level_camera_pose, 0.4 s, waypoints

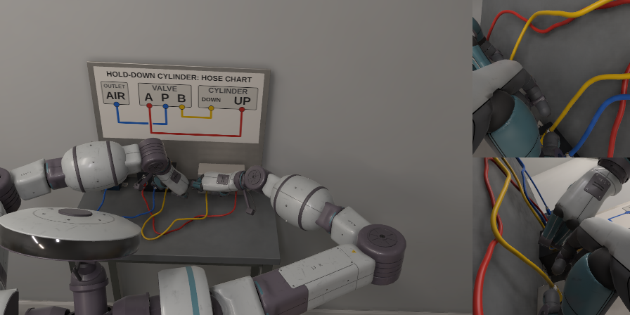R -61 953 1225, -29 74 60, -94 -34 -3, 13, tips 24 35 133, 26 82 135, 9 55 93. L -202 950 1220, -36 71 61, -89 -45 -1, 14, tips 24 -34 133, 26 -83 135, 8 -54 92. Camera 995, 3 55 83, 100 -5 0
R485738556471574560406466497013t500500500i500500500m500500500 L450738555464571561411455499014t500500500i500500500m500500500

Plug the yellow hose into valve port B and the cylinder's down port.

R490725542482582555405471513013 L450724540466579550406468486013i500501500
